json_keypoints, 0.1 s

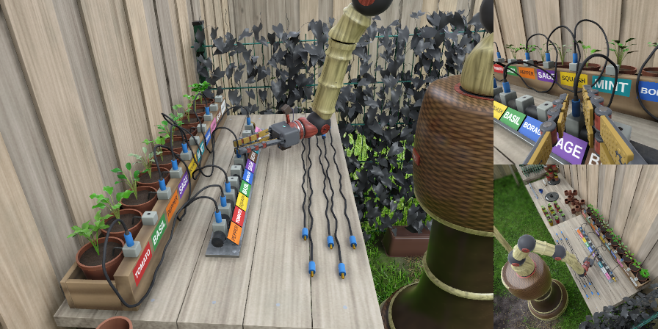R 696 -59 79, 85 52 -6, 52 -85 1, 22. Base. Camera 524 1026 579, 13 -88 -45, -99 -11 -7
{"arm": {"points": [593.5, -121.6, 86.2, 684.8, -41.3, 78.9, 706.6, -76.9, 79.4]}, "base": [0.0, 0.0, 0.000]}

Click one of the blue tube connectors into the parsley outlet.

{"arm": {"points": [586.5, -126.3, 90.4, 677.8, -46.0, 83.1, 699.6, -81.6, 83.7]}, "base": [0.1, 0.0, 0.000]}
